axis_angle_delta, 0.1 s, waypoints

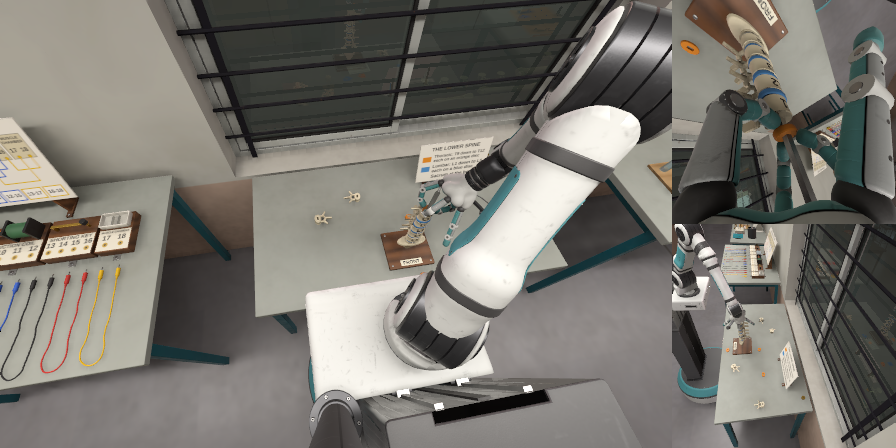R 384 -155 281, 2 56 -83, 2 83 56, 27, tips 0 -20 131, 103 -33 138, 14 18 132, -13 18 132, -96 -31 142. Base. Camera 6 175 981, 47 -8 -88, -16 -99 0

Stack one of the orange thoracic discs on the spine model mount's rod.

position: 0.0 -0.1 0.0; gripper: 2.6; thumb: 0.0 0.0 0.0; index: -0.1 0.0 0.0; middle: 0.0 0.0 0.0; little: 0.1 0.1 0.1
base: 0.0 0.1 0.0
